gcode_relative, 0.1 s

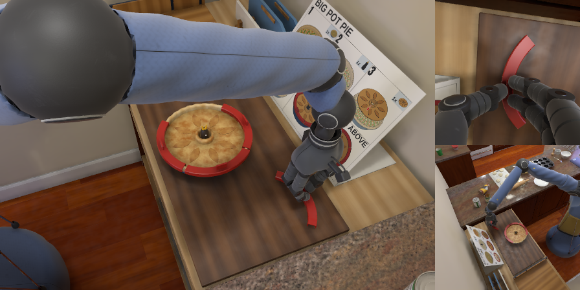R 630 -888 58, 0 0 -100, -87 49 0, 0, tips 0 -11 177, 15 11 178, -15 11 178. Base. Camera 113 -999 819, 51 36 -78, 58 -81 0

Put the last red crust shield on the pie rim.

G91 G1 X0.9 Y6.5 Z18.8 A0.0 B0.0 C3.5 S0.0
